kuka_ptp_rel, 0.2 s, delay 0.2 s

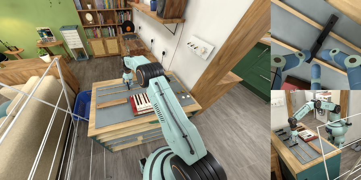R joints -9 58 53 -1 66 99, 661 100 67, 0 -1 -100, 1 -100 1, 23, tips 0 -19 147, 17 10 147, -17 10 147. Torso joints 317. Base. Head -14 49. Camera 44 191 687, 64 -16 -75, -25 -97 0

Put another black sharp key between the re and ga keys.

PTP_REL {A1 -0.01, A2 0.42, A3 0.19, A4 0.00, A5 -0.60, A6 0.02}
GRIP(26.2)
